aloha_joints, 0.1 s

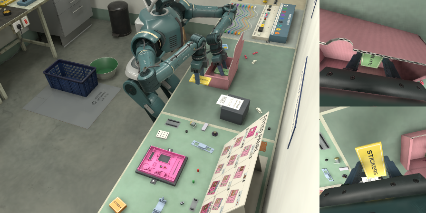R joints 101 65 -81 130 103 -100 67, 341 -238 148, 7 1 -100, 0 100 1, 57. L joints 85 25 -94 121 61 -89 96, 402 41 18, 37 -1 -93, 2 100 0, 54. Torso joints 281. Base. Camera 695 -1419 1082, -33 66 -67, 92 40 -6
[1.490, 0.438, -1.649, 2.112, 1.073, -1.550, 1.675, 0.49, 1.768, 1.134, -1.405, 2.271, 1.796, -1.743, 1.167, 0.52, 0.281, 0.000, 0.000, 0.000]

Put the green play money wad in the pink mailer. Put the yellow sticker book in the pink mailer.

[1.489, 0.437, -1.652, 2.113, 1.067, -1.549, 1.677, 0.60, 1.769, 1.133, -1.405, 2.270, 1.797, -1.744, 1.167, 0.50, 0.281, 0.000, 0.000, 0.000]
